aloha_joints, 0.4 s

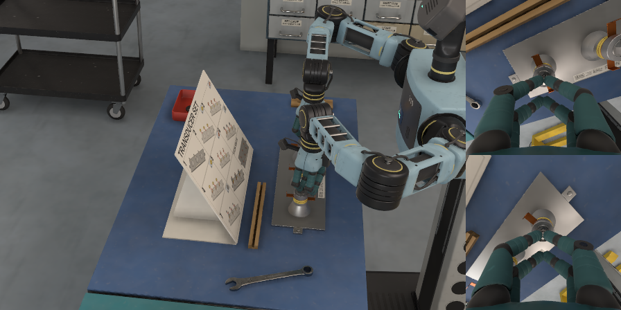R joints 99 41 -93 124 -83 88 46, 358 -96 87, 0 0 -100, -80 -60 0, 1, tips 19 -9 129, 19 8 129, -19 5 128, -19 -5 127. L joints 106 49 -101 124 -81 84 -45, 379 138 87, 1 -1 -100, -48 -88 0, 0, tips 19 9 128, 19 -7 128, -19 -5 127, -19 5 127. Torso joints 592. Base. Camera 565 1517 1164, 1 -82 -58, -100 -2 2
[1.849, 0.848, -1.768, 2.165, -1.418, 1.470, -0.779, 0.00, 0.019, 0.009, 0.128, 0.019, -0.007, 0.128, -0.019, -0.005, 0.127, -0.019, 0.005, 0.127, 1.726, 0.714, -1.629, 2.171, -1.453, 1.543, 0.806, 0.00, 0.019, -0.009, 0.129, 0.019, 0.008, 0.129, -0.019, 0.005, 0.128, -0.019, -0.005, 0.127, 0.592, 0.000, 0.000, 0.000]

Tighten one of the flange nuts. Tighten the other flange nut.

[1.793, 0.867, -1.727, 2.109, -1.442, 1.501, -1.906, 0.00, 0.019, -0.004, 0.122, 0.019, 0.013, 0.116, -0.019, 0.012, 0.117, -0.019, -0.013, 0.117, 1.745, 0.684, -1.662, 2.112, -1.438, 1.522, 1.409, 0.00, 0.018, 0.003, 0.124, 0.019, -0.011, 0.119, -0.019, -0.011, 0.119, -0.019, 0.011, 0.119, 0.591, 0.000, 0.000, 0.000]
